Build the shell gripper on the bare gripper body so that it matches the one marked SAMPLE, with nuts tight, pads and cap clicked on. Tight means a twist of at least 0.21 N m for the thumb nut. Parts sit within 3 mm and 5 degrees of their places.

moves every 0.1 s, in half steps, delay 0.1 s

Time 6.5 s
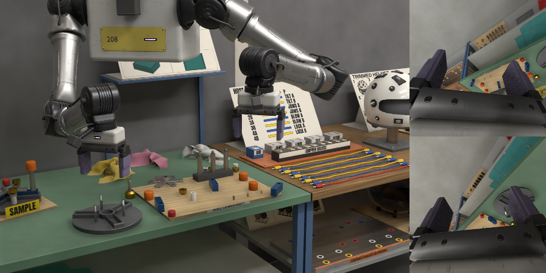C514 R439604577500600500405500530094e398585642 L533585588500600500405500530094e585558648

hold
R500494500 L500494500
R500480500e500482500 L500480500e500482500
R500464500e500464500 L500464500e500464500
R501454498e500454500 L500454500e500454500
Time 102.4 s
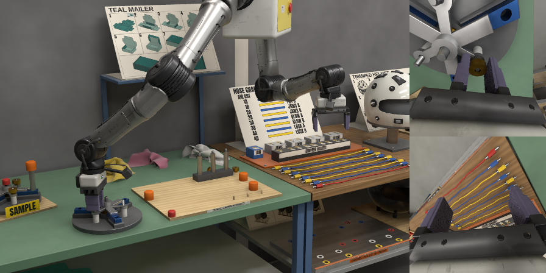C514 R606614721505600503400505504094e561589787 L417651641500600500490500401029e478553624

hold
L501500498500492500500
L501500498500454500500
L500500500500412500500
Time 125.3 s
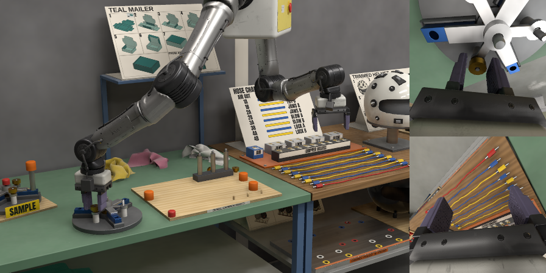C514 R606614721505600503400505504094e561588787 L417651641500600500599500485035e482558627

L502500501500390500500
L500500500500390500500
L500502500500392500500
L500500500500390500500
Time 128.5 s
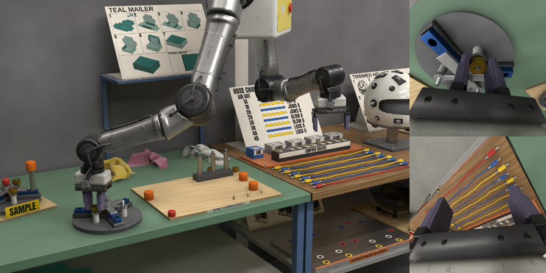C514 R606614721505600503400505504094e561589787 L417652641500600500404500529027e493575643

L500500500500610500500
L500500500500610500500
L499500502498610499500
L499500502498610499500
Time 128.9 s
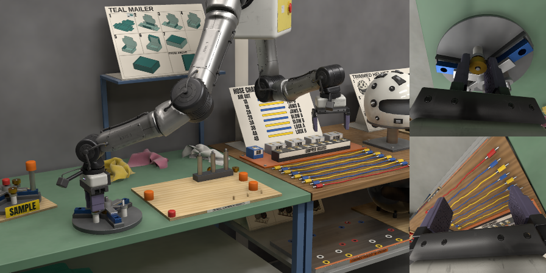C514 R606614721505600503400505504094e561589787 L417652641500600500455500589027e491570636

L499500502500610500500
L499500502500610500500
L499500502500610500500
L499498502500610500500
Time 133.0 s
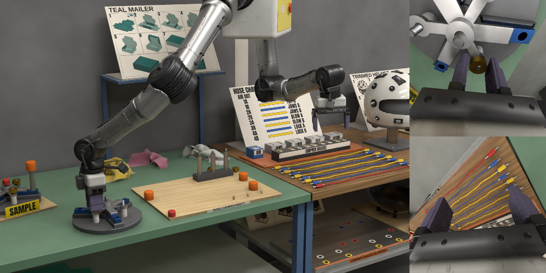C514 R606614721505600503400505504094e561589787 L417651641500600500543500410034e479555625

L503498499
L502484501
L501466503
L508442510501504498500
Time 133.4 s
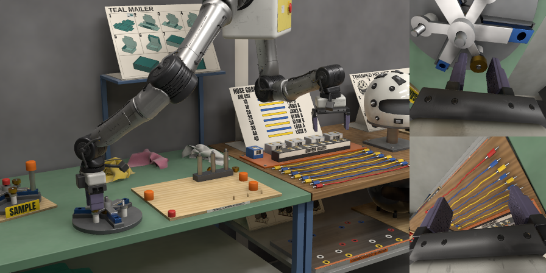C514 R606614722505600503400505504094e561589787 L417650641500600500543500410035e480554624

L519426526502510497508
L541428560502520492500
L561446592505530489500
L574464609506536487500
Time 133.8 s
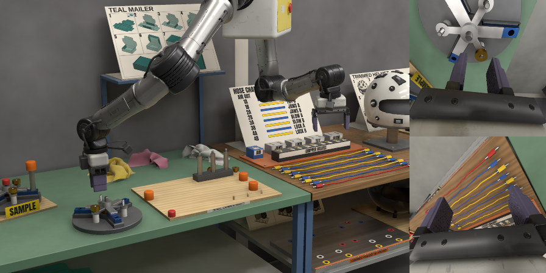C514 R606614721505600503400505504094e561589787 L421636647502600500536499407038e481545616

L577474611505538484500
L579482612503538483500
L578488614502540485500
L580492615501540484500
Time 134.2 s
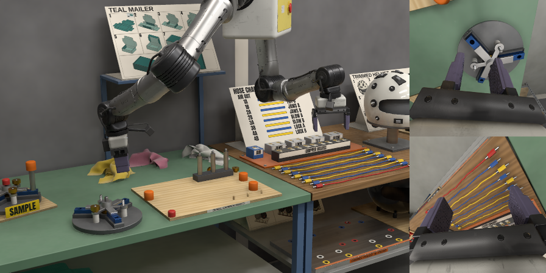C514 R606614721505600503400505504094e561589787 L437629670513599501510500401043e481546617

L578496614501538484500
L577498611499538486500
L578500609498538485500
L577504611495538485500
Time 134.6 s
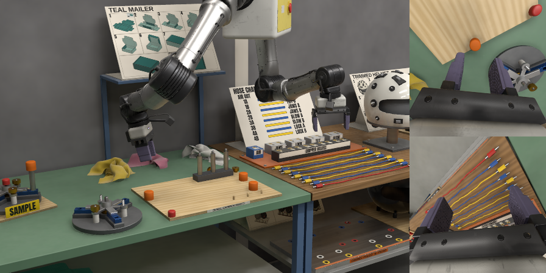C514 R606614721505600503400505504094e561589787 L454628693523597496482500402043e479556627

L576506610495538485500
L577508608495538485500
L575510607494538487500
L574512609493538489500e502552619
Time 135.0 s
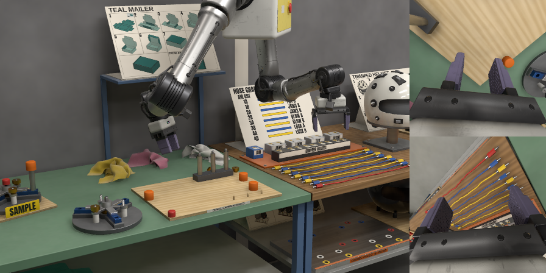C514 R606614721505600503400505504094e561589787 L471630717530594484455500411043e475569646

L575516607493536489500
L578522606491536488500
L573526606490538489500e492520639
L572532605492538490500e499510643
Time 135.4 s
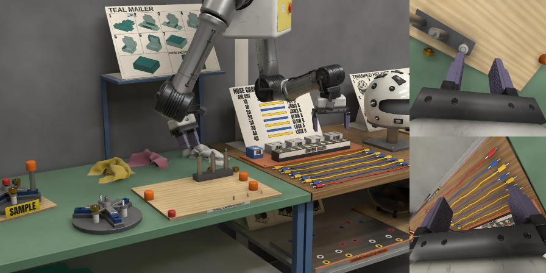C514 R606614721505600503400505504094e561588787 L487633739532590470432500427043e476578672

L564540598491534492500
L554558576493526493500
L537572551495518497500
L517564522498508499500
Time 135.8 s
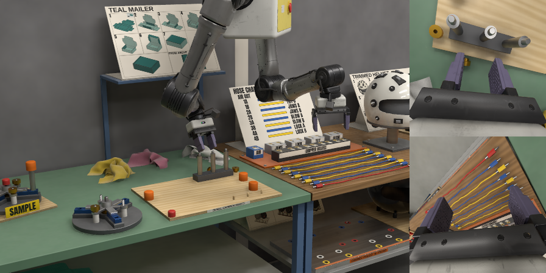C514 R606614722505600503400505504094e561588787 L501642759529585456416500446043e480580701

L505546508
L498526499
hold
hold
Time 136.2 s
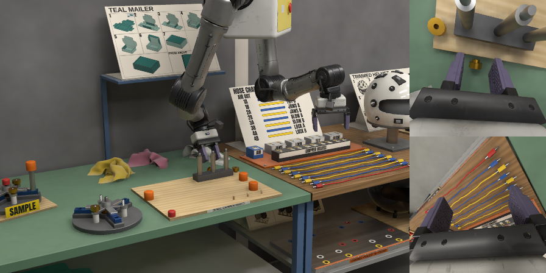C514 R606614721505600503400505504094e561589787 L503653762527585454414500449043e485580709

hold
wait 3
L500502500
hold
hold
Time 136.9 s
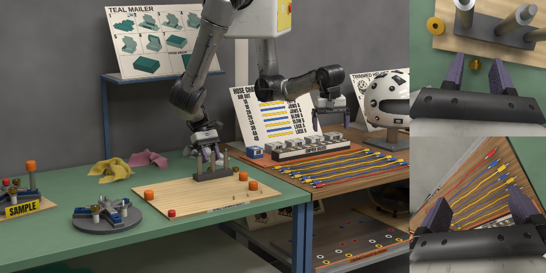C514 R606614721505600503400505504094e561589787 L503653762527585455414500449043e484580709

hold
L501520498500502500500
L502540497
L504546498
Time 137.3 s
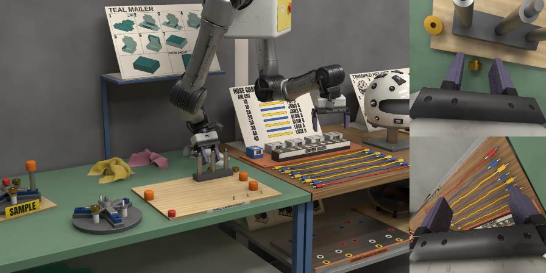C514 R606614721505600503400505504094e561588787 L503656762527585454414500449043e485580709

L502540501
L500524500
hold
hold
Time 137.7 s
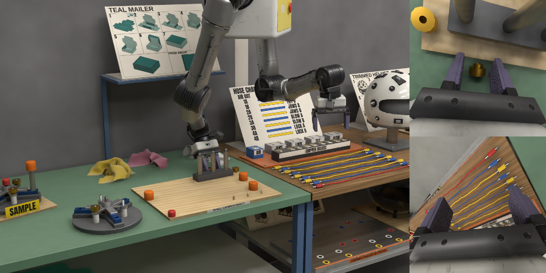C514 R606614722505600503400505504094e561589787 L504663762527585454414500449043e488581713

L499500502500500500460
L499500502500500500460
L499500502500500500460
L500500500500500500460
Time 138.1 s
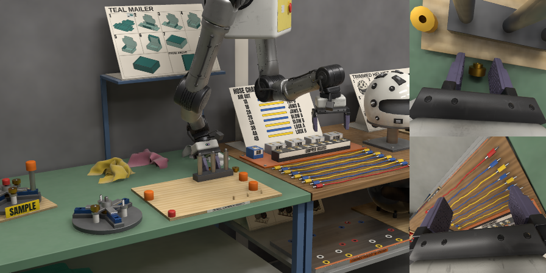C514 R606614721505600503400505504094e561589787 L503663762527585454414500449036e488581713

L500500500
hold
L500498500
L500488500
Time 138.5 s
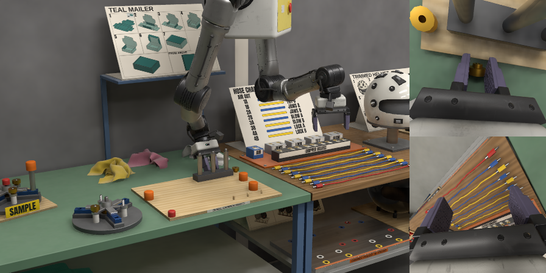C514 R606614721505600503400505504094e561589787 L503663762527585454414500449026e488581713

L500476500
L500468500
L498470499
L500482500
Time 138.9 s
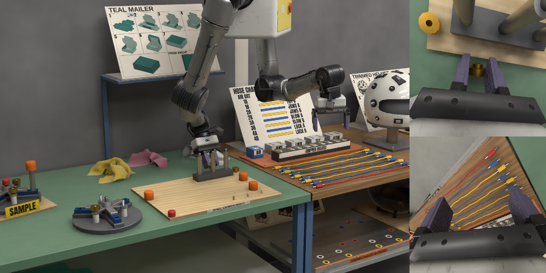C514 R606614721505600503400505504094e561589787 L503658762527585455414500449026e487581711

hold
hold
L501500498
L501496498
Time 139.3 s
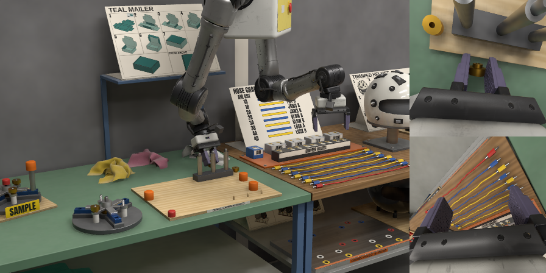C514 R606614721505600503400505504094e561589787 L503656762527585454414500449026e486581710

L500482500
L497464498
L487438490505492503500
L477420476509480508500
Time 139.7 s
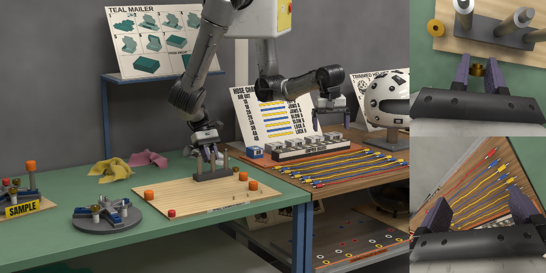C514 R606614722505600503400505504094e561589787 L503651762527585455414500449026e484581708

L456424454517464515500
L440442437522452518500
L433462429523446524500
L432474428523446528500
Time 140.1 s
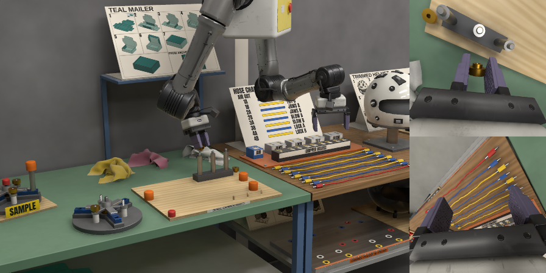C514 R606614721505600503400505504094e561589787 L493636752527593475432500427026e477580686

L431482429519446530500e510482377
L427486427516446531500
L428490426512446533500
L427492424510446537500
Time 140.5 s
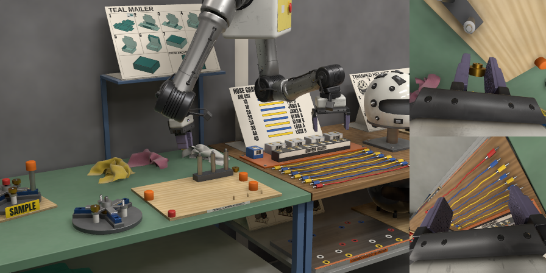C514 R606614721505600503400505504094e561589787 L478632737511599496465500406026e477576660

L427496424506446536500
L428498423502446534500
L428498423500446535500
L427500420496446537500
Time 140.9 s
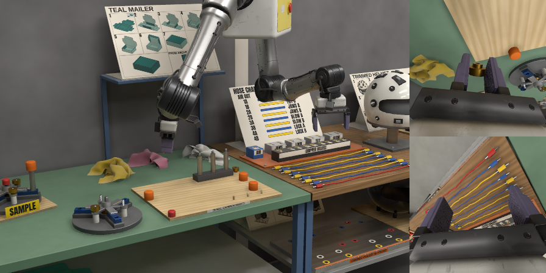C514 R606614721505600503400505504094e561589787 L462631720485599499505500400026e481570643

L430502419491446537500
L430504419488446535500
L429506417485446533500
L430508415481446531500e512508503
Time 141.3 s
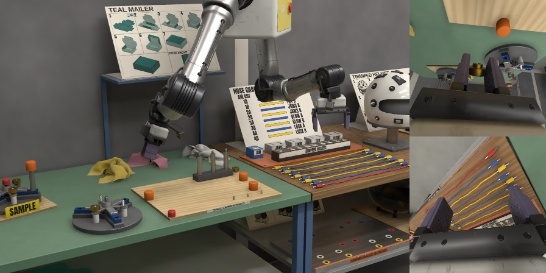C514 R606614721505600503400505504094e561589787 L447632703463591483544500410026e485567636

L432508416478446529500
L435512415474444527500
L436514416471444524500
L437518415469446521500
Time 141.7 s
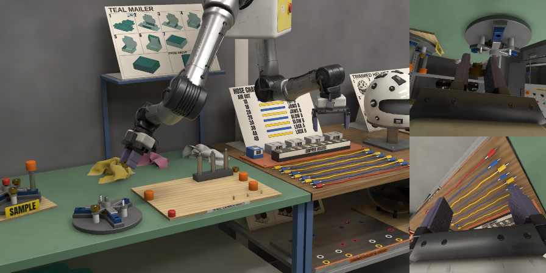C514 R606614721505600503400505504094e561589787 L433634685459578453575500434026e486569637

L438524417468446518500
L441530419467448515500
L454540437473456509500
L469548455480468506500
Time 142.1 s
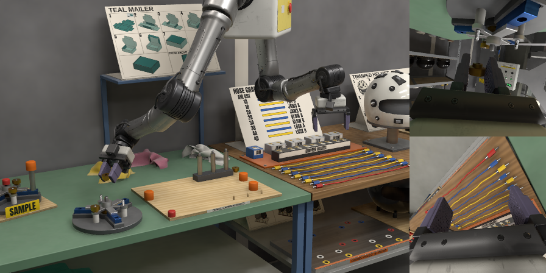C514 R606614721505600503400505504094e561589787 L420639668474559424595500467026e481573648

L485544479489482503500
L496532495496494500500
L501518503
hold
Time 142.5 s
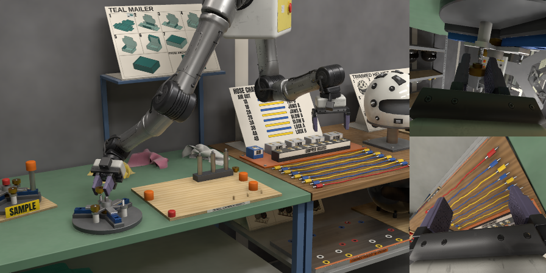C514 R606614721505600503400505504094e561589787 L417647663481553417598500478026e477575659

hold
hold
L501500498
L501504498
L501510498
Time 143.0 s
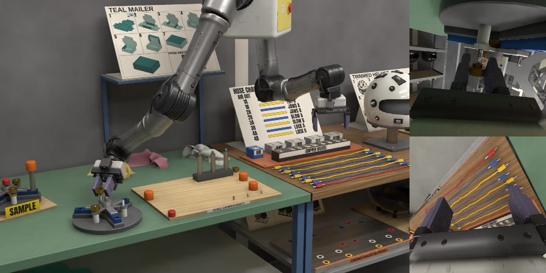C514 R606614721505600503400505504094e561589787 L417648663481553417598500478026e477576660

L500516500
L500520500
L500518500
L500510500
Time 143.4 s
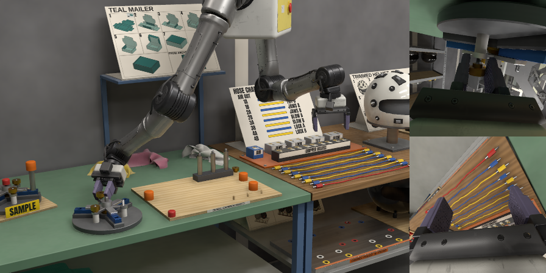C514 R606614721505600503400505504094e561589787 L417651663481553417598500478026e477576662

hold
hold
L499502502500500500515
L499502502500500500508
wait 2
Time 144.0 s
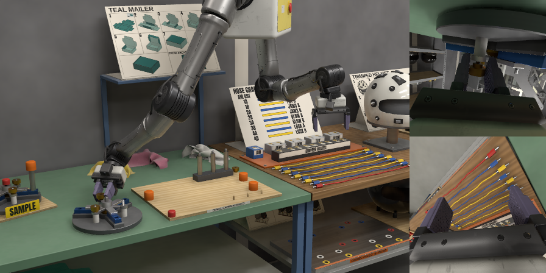C514 R606614721505600503400505504094e561589787 L417652663482553417598500478026e477577663

hold
hold
hold
L500498500506498499500
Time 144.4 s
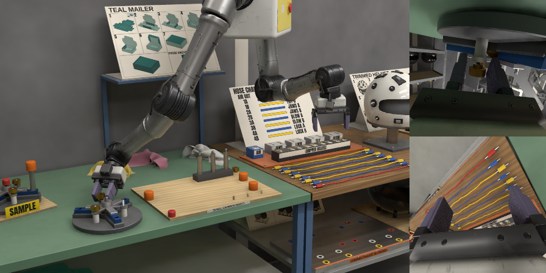C514 R606614721505600503400505504094e561589787 L417652663482553417598500478034e477577663

L500498500514494497500
L499498497526486495500
L501498498538480495500
L500498500547476496500
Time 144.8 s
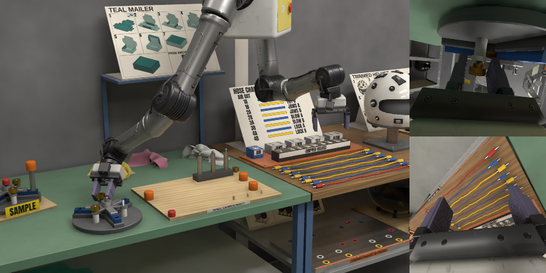C514 R606614721505600503400505504094e561589787 L417652663489564424599500485034e477576660

L500498500551474496500
L499498497552472499500
L499498497553472502500
L500500500552472504500
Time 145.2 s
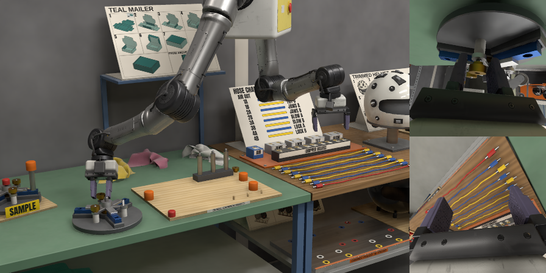C514 R606614721505600503400505504094e561589787 L417652663502588452600500504034e480574652

L500498500552472506500
L500498500549474509500
L502500497541478509500
L501500498531484507500
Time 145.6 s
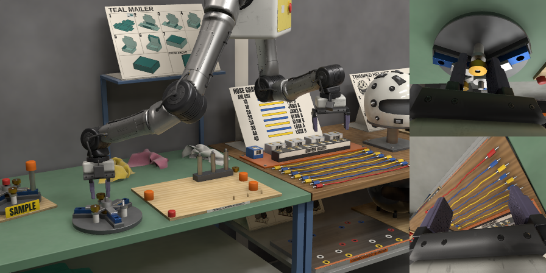C514 R606614721505600503400505504094e561589787 L417651663503599487597500524034e486573645

L500500500520490505466
L499500502510496504500
hold
hold
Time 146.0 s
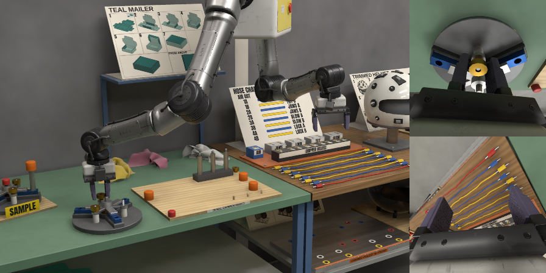C514 R606614721505600503400505504094e561589787 L417651663501600500595499530027e489573642

hold
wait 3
L500502500500540500500
L500502500500582500500
L500502500500598500500
